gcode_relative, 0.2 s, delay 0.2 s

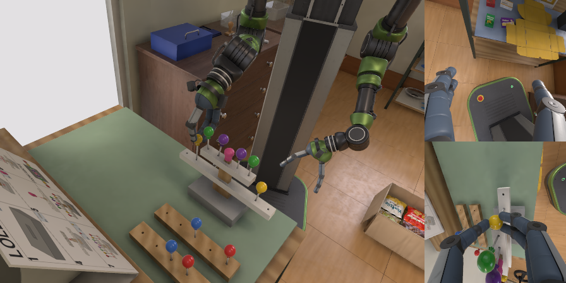R 491 -252 963, 31 -10 -94, -87 38 -33, 14, tips 0 -17 144, 12 15 146, -12 15 146. L 254 83 705, 44 -33 -83, -38 -91 16, 126, tips 0 75 145, 12 -74 147, -12 -74 147. Base. Camera 1063 -89 1455, -74 -16 -65, -29 95 10

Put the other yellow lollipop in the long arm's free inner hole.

T1 G91 G1 X0.0 Y-0.1 Z-4.7 A0.0 B0.0 C0.0 S0.0
